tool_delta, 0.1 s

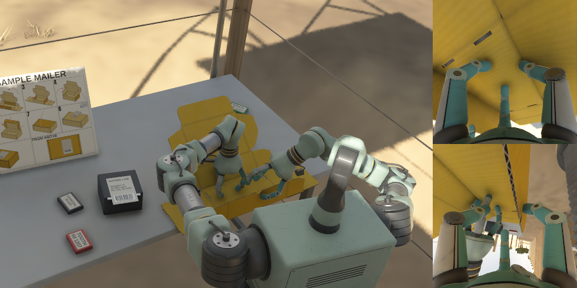R 277 1212 1349, -62 79 -3, -11 -12 -99, 61, tips 0 -37 147, 35 21 147, -33 19 147. L 188 1272 1390, 8 100 1, -52 4 85, 55, tips 0 36 147, 31 -18 146, -31 -18 147. Base. Camera 1291, 8 62 78, 99 -12 0

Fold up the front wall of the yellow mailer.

R487469528500496481483t500500500i491492498m500500500 L502500517501498500502t500501501i502500504m500500500 B500500500
